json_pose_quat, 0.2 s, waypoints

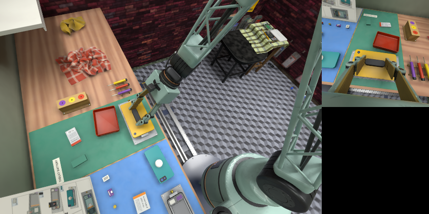R 521 342 67, 0 60 -80, 100 0 0, 79. Camera 221 424 750, 38 -27 -89, -44 -89 8
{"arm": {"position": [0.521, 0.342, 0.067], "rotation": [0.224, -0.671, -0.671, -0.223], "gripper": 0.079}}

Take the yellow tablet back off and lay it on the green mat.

{"arm": {"position": [0.521, 0.342, 0.078], "rotation": [0.224, -0.672, -0.670, -0.222], "gripper": 0.069}}
